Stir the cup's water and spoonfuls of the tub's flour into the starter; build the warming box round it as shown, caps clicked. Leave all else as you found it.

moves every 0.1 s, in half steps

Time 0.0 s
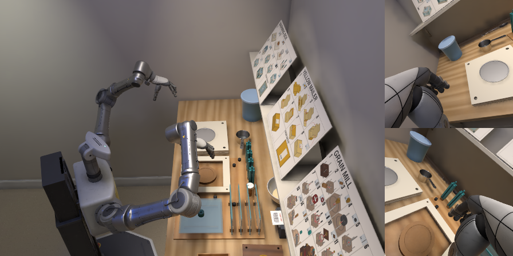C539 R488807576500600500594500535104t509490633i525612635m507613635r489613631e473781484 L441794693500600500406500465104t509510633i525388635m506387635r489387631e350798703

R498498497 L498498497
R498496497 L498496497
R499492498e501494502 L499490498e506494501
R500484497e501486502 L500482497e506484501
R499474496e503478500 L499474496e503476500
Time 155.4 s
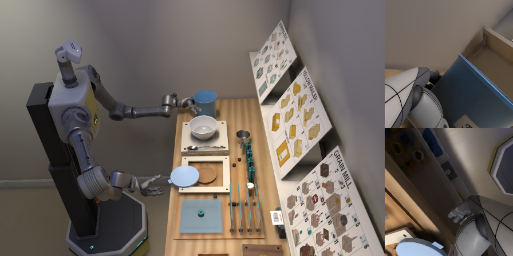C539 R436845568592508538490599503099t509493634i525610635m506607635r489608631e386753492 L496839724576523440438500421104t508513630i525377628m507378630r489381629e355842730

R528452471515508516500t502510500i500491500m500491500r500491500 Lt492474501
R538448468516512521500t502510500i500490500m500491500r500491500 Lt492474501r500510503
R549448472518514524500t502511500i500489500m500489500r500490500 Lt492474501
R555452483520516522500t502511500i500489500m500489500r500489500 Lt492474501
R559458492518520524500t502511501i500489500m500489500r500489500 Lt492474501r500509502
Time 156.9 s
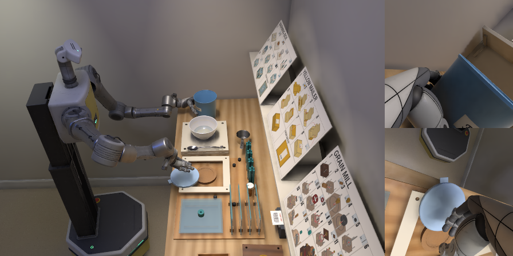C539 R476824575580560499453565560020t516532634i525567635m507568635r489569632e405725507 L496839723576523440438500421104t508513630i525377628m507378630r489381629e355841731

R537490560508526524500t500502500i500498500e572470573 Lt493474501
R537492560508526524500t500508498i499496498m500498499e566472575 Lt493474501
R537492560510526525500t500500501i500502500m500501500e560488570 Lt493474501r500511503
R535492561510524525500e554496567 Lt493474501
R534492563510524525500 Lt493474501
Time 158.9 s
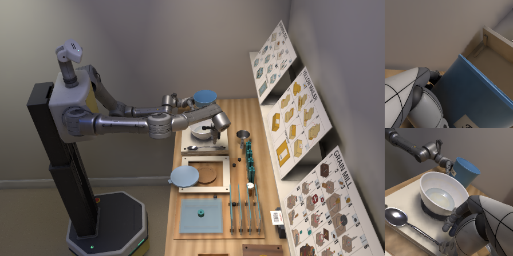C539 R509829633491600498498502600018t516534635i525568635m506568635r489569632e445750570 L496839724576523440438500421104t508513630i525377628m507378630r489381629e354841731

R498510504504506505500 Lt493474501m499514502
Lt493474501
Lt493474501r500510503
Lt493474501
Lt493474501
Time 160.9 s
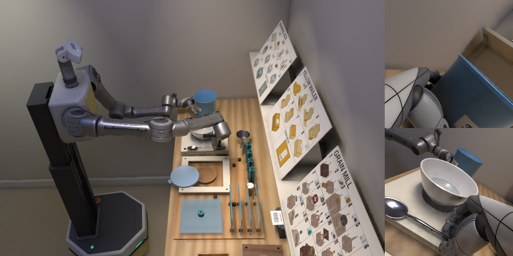C539 R509843634488599501502499600018t516534635i525568635m506567634r489569632e445760575 L495839724576523440438500421104t508513630i525377628m507378630r489381629e354842731

R495500496 Lt493474501r501511503
R495498496498500501500t501503499i500499500m500500501r500498500 Lt493474501
Rt501506499i500496500m500496500r500494500 Lt493474501
R496500498t501506500m500495500 Lt493474501
Ri500495500m500495500r500494500 Lt493474502
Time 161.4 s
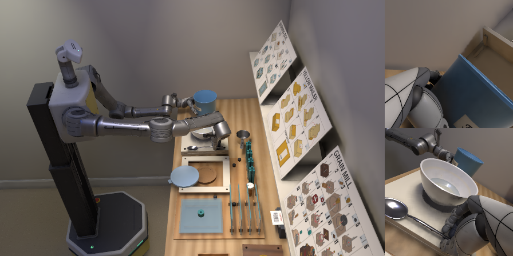C539 R509842634488599500502500600012t516537634i525566635m506565635r489565632e445760575 L495839724576523440438500421104t508513630i525377628m507378630r489381629e354842731

Rt500503500i500495500m500501500r500494500 Lt493474502
Rt501504500i500495500m500501500r500494500 Lt493474502r500510503
Rt501505500i500495500r500494500 Lt493473501
Rt500502500i500499500m500499500r500498499 Lt493473502
Rt501507497i499497498m500497499r500499499 Lt494473502r500509502
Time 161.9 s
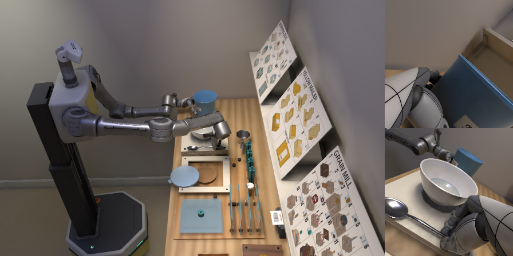C539 R509842634488599500501500600007t517540635i525560636m506565635r489558632e445760575 L495839724576523440438500421104t508513630i525378628m507379630r489381629e354842731

Rt501512495i499495497m500496498r500500499 Lt493474502
Rt501513495i499494497m500495498r500498499 Lt494474502
Rt501511496i499493498 Lt494473502r501510503
Rt501510496i498492497m500499500r500497499 Lt494473502r501511503
Rt500510496 Lt494473502
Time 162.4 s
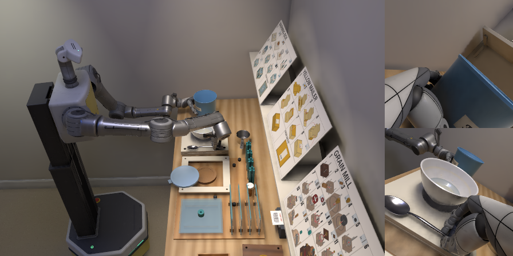C539 R509843634488599500502500600003t517542634i525561635m506562634r488559632e445760575 L495839724576523440438500421104t508514630i525378628m507379630r489381629e354842731

Rt500510496 Lt494473502r500509503
Rt500511497 Lt494473502
Rt500511497 Lt494473502
Rt500511497 Lt494473502r500508502
Rt500511496 Lt494473502
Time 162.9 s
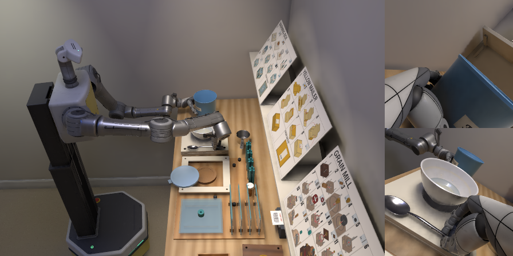C539 R509843634488599500502500600003t517542634i524561635m506562634r488558631e445760575 L495839724576523440438500421104t508514630i525378628m507379630r489381629e354842731

Rt500511496 Lt494473502
Rt500511496 Lt494473502
Rt500510497 Lt494473502
Rt500510497 Lt494473502
R495498496t500510497 Lt494473502
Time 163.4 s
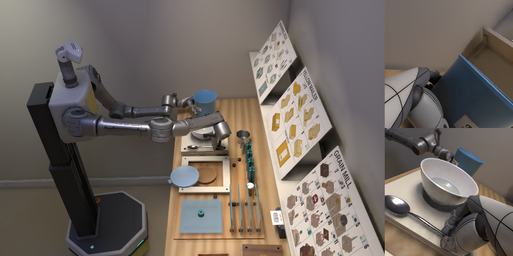C539 R509843634488599500502500600003t517542634i524561635m506562634r488558631e445760575 L495839724576523440438500421104t508514630i525378628m507379630r489381629e354842731

Rt500511496 Lt494473502
R495498496t500511496 Lt494473502
Rt500511496 Lt494473502
Rt499510497 Lt494473502
Rt499510497 Lt494473502r501509502
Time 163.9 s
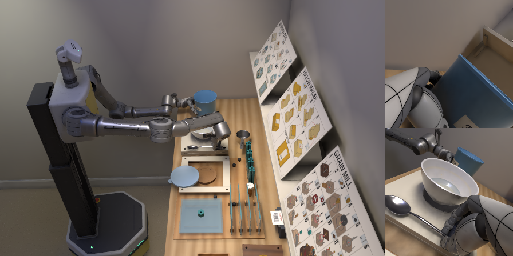C539 R509843634488599500502500600003t517542634i524561635m506562634r488558631e445759574 L495839724576523440438500421104t508514630i525378628m507379630r489381629e354842731

R496490498t500516494i499489496m500497499r500497499 Lt494473502
R496476498t500519493i499488496 Lt494473502
R497462500t500519492m500497499 Lt494473502r500510503
R497454500t500519492i498487495m500497499 Lt494473502
R494456499t500519492e501472502 Lt494473502
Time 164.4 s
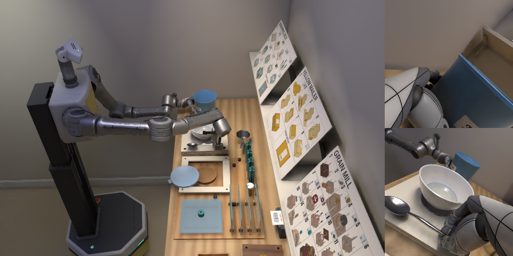C539 R509836634488599500501500600002t517543634i526561636m507561634r488558631e445755572 L495839724576523440438500421104t508514630i525378628m507379630r489381629e354842731

R496466498t500519493 Lt494473502r500509502
R497478500t500519493 Lt494473502
R496490498t500519493 Lt494473502
Rt500519492 Lt494473502r501510503
Rt500519492 Lt494473502m499513502r501511503
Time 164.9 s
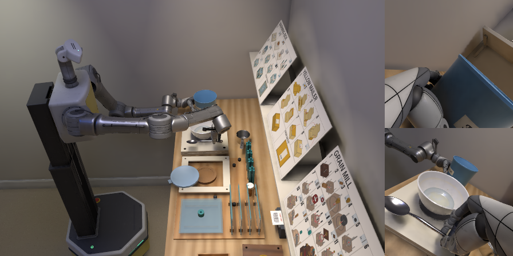C539 R509831634488599500502500600002t517543634i526561635m507561634r488558631e445751571 L495839724576523440438500421104t508514630i525378628m507379630r489381629e354841731

Rt500519492 Lt494473502
Rt500519492 L499490498498500497500t494473502r500509503
Rt500519493 L497478500494500492500t494473502
Rt500519493 L497462500491500485500t494473502
Rt500519493 L496448498486500478500t494473502r501508502
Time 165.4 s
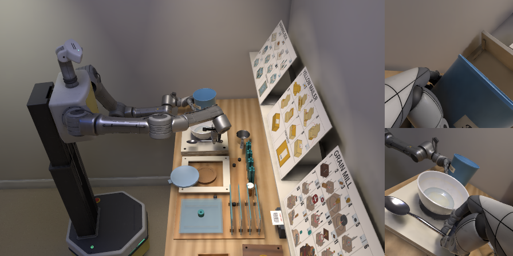C539 R509832634488599500502500600002t517542634i526561635m507561634r488558631e445751571 L496834724578516439438500421104t508514630i525378628m507379630r489381629e354842729

Rt500519492 L496442498482500476500t494473502
Rt500519492 L499444498483500478500t494473502
R497496500t500519492 L499454498485500481500t494473502
Rt500519493 L499466498489500486500t494473502
Rt500519493 L497478500494500492500t494473502
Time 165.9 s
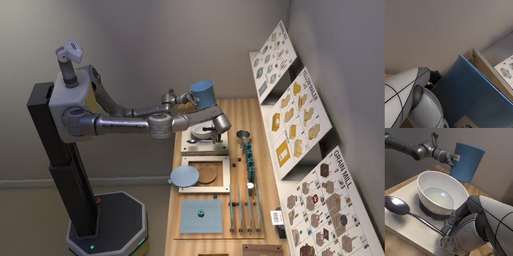C539 R509831634488599500502500600002t517543634i526561635m507561634r488558631e445751571 L495822724578495438438500422104t508514630i525378628m507379630r489381629e356844723

Rt500519493 Lt494473502
Rt500519492 Lt494473502
Rt500519492i497487495 Lt494473502
Rt500519492 Lt494473502
Rt500519493 L499496498500500497500t494473502
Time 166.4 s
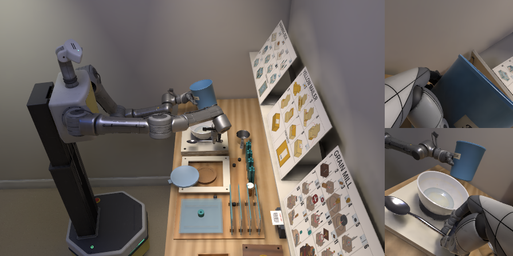C539 R509831634488599500502500600002t517543634i525561635m507561634r488558631e445751571 L495820724578492438438500422104t508514630i525378628m507379630r489381629e356844723

Rt499518493 Lt494473502
Rt499518492m499496498 L490488497501498502500t494473502
Rt499519492 L479474496505496504500t494473502
Rt499519493 L465454491511494507500t494473502
Rt499519493 L453438486515488509500t494473502
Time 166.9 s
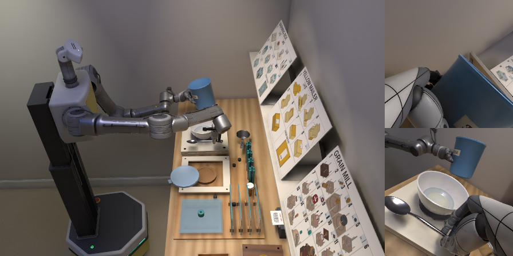C539 R509831634488599500502500600002t517542634i525561635m506560634r488557631e445751571 L493817724580495440440501420104t508514630i525378628m507379630r489381629e353844723

Rt499519493m500497499 L446430479519482511500t494473502e485508487
Rt499519493 L442430471521478511500t494473502e490506490
Rt499519493 L445438469521474511500t494473502e498502494
Rt499519492 L450450468520472510500t494473502e505500494
Rt499519492 L456464466519470508500t494473502e512498496
